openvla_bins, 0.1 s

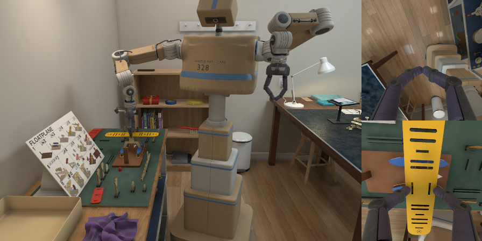R -273 64 1534, 1 95 32, 3 -32 95, 44, tips 0 -31 146, 0 30 147. L 403 -99 1169, 1 95 31, -94 -10 32, 0, tips 0 9 145, 0 -5 146. Base. Camera 667, -1 -95 -31

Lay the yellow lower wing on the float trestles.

127 128 127 128 128 128 59 128 128 128 128 128 128 128 128 128 128 128 128 0 128 128 128 128 128 128 128 128 128
